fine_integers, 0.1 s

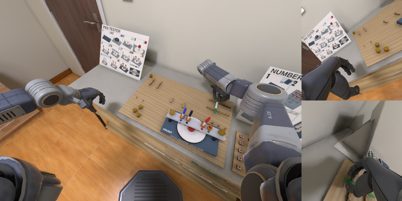R 564 -425 36, -8 -14 -99, -48 -86 16, 19, tips 15 30 124, 24 64 126, 6 64 126, -10 40 66, -21 40 59. L 439 262 128, 0 0 -100, -93 38 0, 38, tips 15 -20 125, 24 -74 125, 6 -73 125, -10 -40 66, -21 -39 59. Base. Head 0 52. Camera 109 0 592, 62 0 -79, 0 -100 0
56444,-42524,3616,28904,-7460,-618,1920,1491,2980,12430,2391,6405,12553,630,6394,12568,-1022,3989,6613,-2135,3953,5934,43906,26158,12758,17547,-26046,35,3809,1516,-2027,12456,2375,-7351,12540,596,-7321,12508,-1011,-4043,6579,-2136,-3873,5932,0,0,0,1,9023

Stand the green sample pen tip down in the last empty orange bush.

56475,-42509,2848,28910,-7455,-585,1925,1497,2973,12432,2390,6408,12551,628,6398,12565,-1033,4020,6559,-2113,3978,5879,43903,26150,12762,17547,-26046,41,3862,1502,-2032,12459,2372,-7356,12538,567,-7332,12509,-1015,-4045,6567,-2108,-3877,5936,4,-3,1,10,9027
